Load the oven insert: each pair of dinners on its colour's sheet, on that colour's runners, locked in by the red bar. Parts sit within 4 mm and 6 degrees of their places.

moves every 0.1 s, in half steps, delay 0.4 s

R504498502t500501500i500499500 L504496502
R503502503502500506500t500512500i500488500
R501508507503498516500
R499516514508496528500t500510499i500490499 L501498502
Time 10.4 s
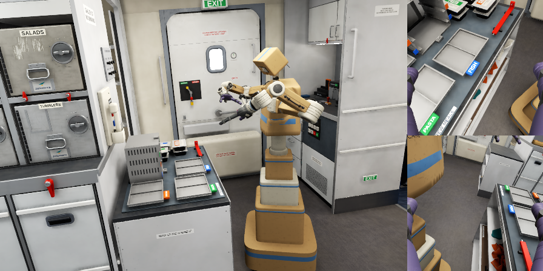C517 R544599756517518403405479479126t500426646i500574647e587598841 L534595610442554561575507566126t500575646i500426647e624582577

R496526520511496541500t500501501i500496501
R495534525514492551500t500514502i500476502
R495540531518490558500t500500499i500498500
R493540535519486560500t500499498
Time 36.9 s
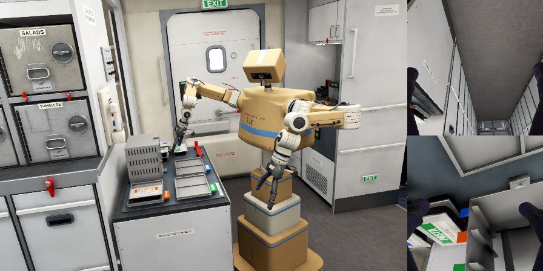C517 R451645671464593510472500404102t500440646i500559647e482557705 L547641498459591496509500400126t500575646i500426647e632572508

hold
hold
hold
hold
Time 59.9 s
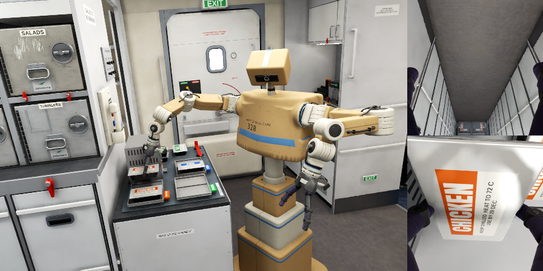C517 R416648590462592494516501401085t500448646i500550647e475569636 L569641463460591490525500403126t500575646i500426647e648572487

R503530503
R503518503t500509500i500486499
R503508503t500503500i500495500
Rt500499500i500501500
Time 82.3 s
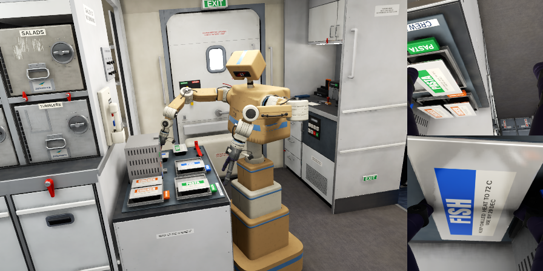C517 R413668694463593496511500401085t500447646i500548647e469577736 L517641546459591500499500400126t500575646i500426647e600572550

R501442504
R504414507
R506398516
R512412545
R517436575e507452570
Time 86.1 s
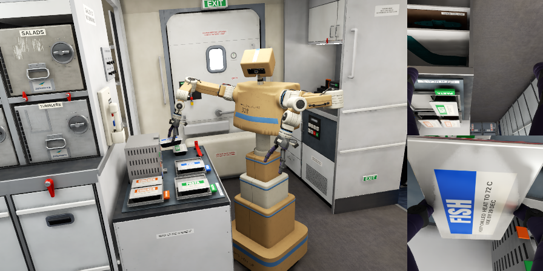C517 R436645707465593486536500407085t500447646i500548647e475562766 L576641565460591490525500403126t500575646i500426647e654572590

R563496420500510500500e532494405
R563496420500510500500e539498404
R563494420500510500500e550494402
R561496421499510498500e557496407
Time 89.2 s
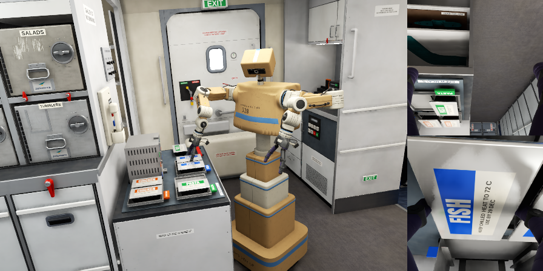C517 R470664663462592494517500401090t500444646i500550647e495575715 L576641565460591490525500403126t500575646i500426647e654572590

R479464565502464499500
R478488569502462499500
R479496571502462499500
R479498571502462499500e465492588
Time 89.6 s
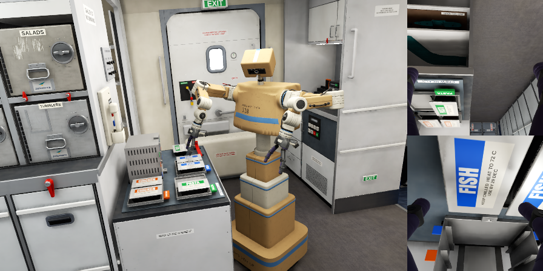C517 R469649666462592491522500403102t500440646i500559647e492563721 L576641564460591490525500403126t500575646i500426647e654572590

R480498569503462497500e472494590
R479498568503460497500e476500592
R479498571502460499500
R476498570502460499500
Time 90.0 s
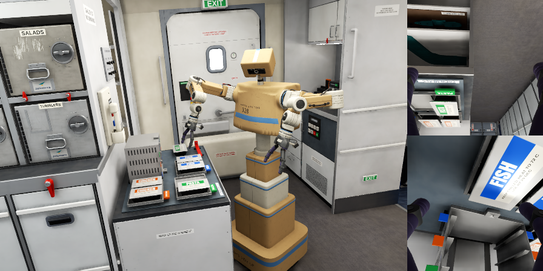C517 R464645679466592482548501412102t500440646i500559647e482558740 L576641565460591490525500403126t500575646i500426647e654572590

R478498569502460499500
R478498569502460499500e494530589
R479498568502462499500
R478502569502462499500
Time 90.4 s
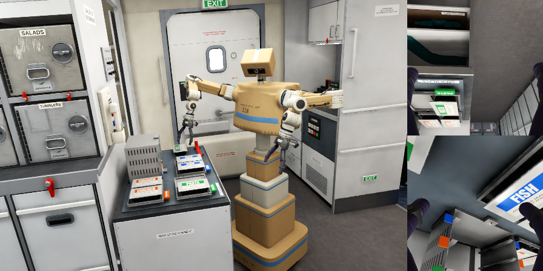C517 R460644693473593475570501429102t500440646i500559647e477558760 L576641565460591490525500403126t500575646i500426647e654572590

R478504569502460499500
R478510569503460500500
R479516568503462500500e508528546
R479520565502462499500e506532537
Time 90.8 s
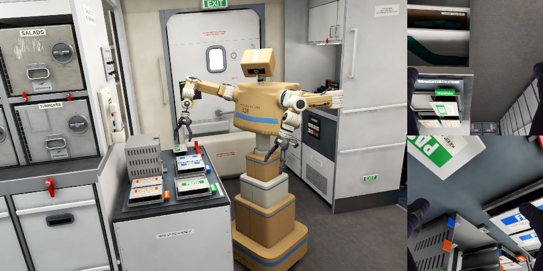C517 R456645706482593469588501452102t500440646i500559647e476563780 L576641565460591490525500403126t500575646i500426647e654572590

R479524568502460499500e506530532
R478526569503460500500e504524520
R479524565503460500500
R481520555503466500500
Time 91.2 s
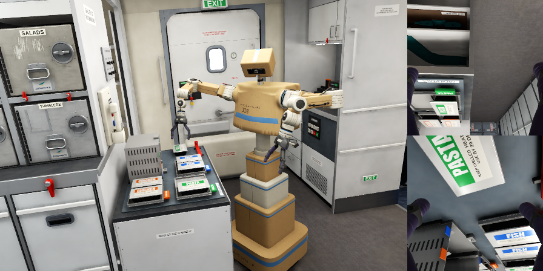C517 R451647720492594466598501478102t500440646i500559647e479568793 L576641565460591490525500403126t500575646i500426647e654572590

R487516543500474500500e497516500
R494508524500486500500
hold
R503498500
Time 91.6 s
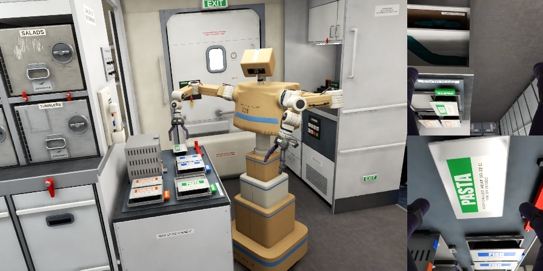C517 R447653734502594466600500506102t500440646i500559647e480573798 L576641565460591490525500403126t500575646i500426647e654572590

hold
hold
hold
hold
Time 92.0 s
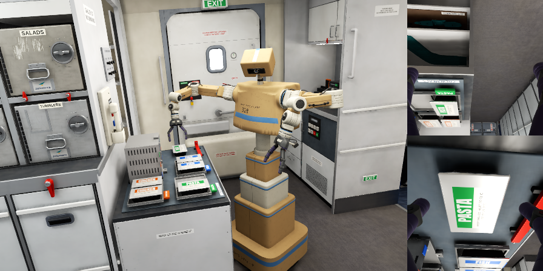C517 R445655740507594467598500518102t500440646i500559647e480576799 L576641565461591490525500403126t500575646i500426647e654572590

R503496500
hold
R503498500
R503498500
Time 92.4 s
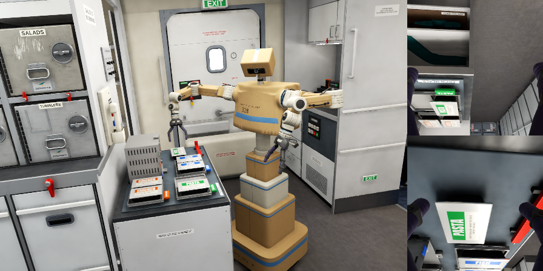C517 R445655740506594467598500518102t500440646i500559647e480576799 L576641565461591490525500403126t500575646i500426647e654572590

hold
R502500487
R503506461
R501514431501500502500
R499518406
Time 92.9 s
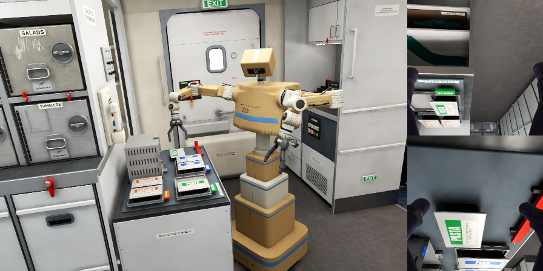C517 R445655740506594467598500518102t500440646i500559647e480576799 L576641565461591490525500403126t500575646i500426647e654572590

R501520397
R503522392
R505520404
R509520421
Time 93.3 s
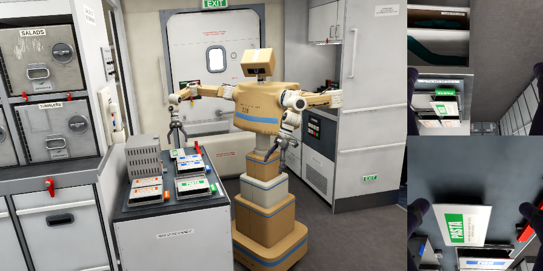C517 R445658729506594468598500518102t500440646i500559647e477575793 L576641565461591489525500403126t500575646i500426647e654572590

R510522447
R506528476498498501500
R502522496
R503512503
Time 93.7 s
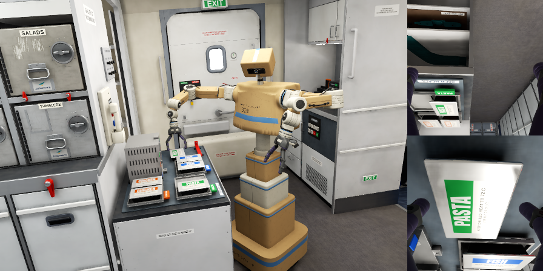C517 R445663708506595468598499518102t500440646i500559647e473577774 L576641565461591490525500403126t500575646i500426647e654572590

hold
hold
Rt500513500i500489500
hold
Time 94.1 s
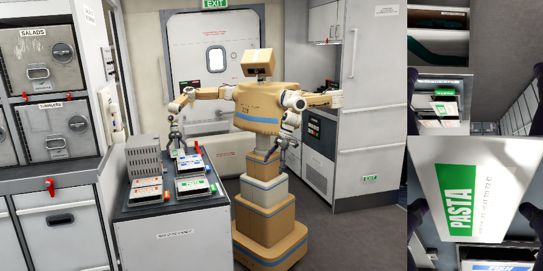C517 R446668703506594468598500519102t500440646i500559647e472580767 L576641565460591490525500403126t500575646i500426647e654572590

Rt500510500i500489500
Rt500496500i500499500
Rt500500501i500493500
Rt500506501i500486500
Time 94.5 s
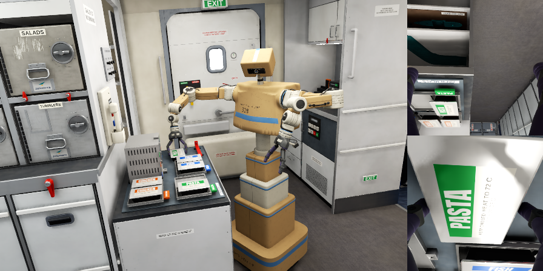C517 R446668703506594468598500519091t500446646i500554647e472581768 L576641565460591490525500403126t500575646i500426647e654572590

Rt500510501i500483500
Rt500509500i500485500
Rt500513499i500481498
hold
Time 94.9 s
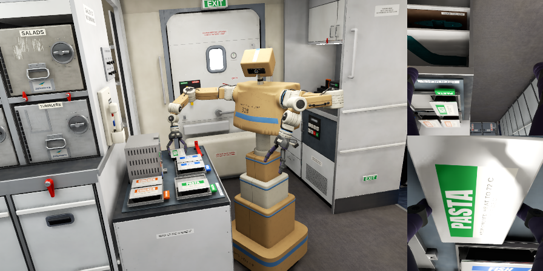C517 R446668703506594468598500519087t500446647i500550647e472581768 L576641565460591490525500403126t500575646i500426647e654572590

Ri500481499
Rt500513500
hold
R501482502
R501456502
R504426499500502500500e504454502
R507402496500506500500e507446502
R517404486500514500500e507454499
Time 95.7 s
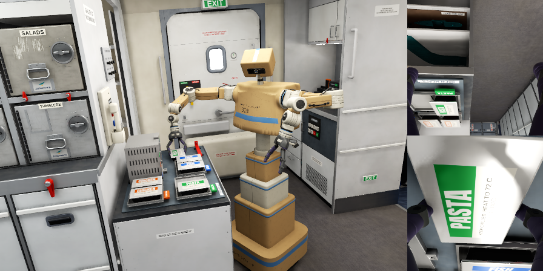C517 R446668703506594468598500519085t500447646i500548647e472581768 L576641565460591490525500403126t500575646i500426647e654572590

R528426471500526500500
R537456460500534500500
R539476456500536500500
R539490456500536500500
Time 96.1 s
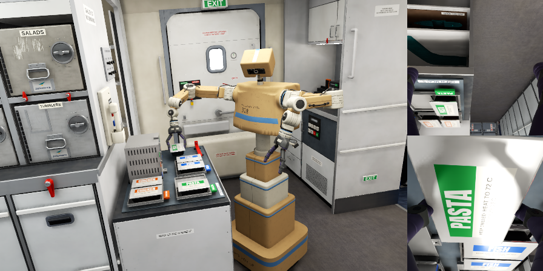C517 R446655702505594468599500517085t500447646i500549647e473573769 L576641565461591490525500403126t500575646i500426647e655572590

R542496456499536498500
R542496456497536500500
R542496456499538498500
R540496458500538500500
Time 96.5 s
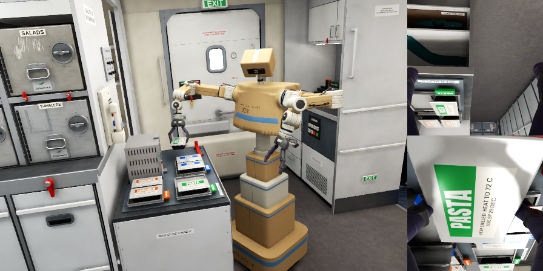C517 R453645695498595467600501495085t500447646i500548647e474569768 L576641565460591490525500403126t500575646i500426647e654572590

R539496456500538500500
R539498456500538500500e517492430
R540496455498538501500e521492429
R540496458498538501500e527490427
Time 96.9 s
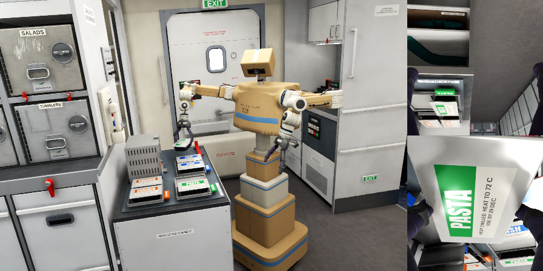C517 R461645685489594469595500469085t500447646i500549647e474569760 L576641565461591490525500403126t500575646i500426647e654572590

R540496458499536498500e534486423
R539496456500538500500e543480421
R537496458500538500500e549482422
R539496459500536500500e554484425
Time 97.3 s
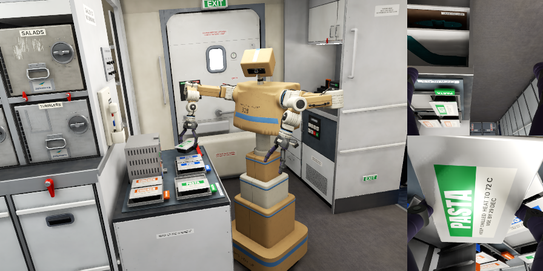C517 R468645675481594473583501444085t500447646i500548647e477567746 L576641564460591490525500403126t500575646i500426647e654572590

R537494458498536501500e560488425
R534496463498534501500e557492438
R528496471497528500500e554492446
R520496483497518500500e538494465
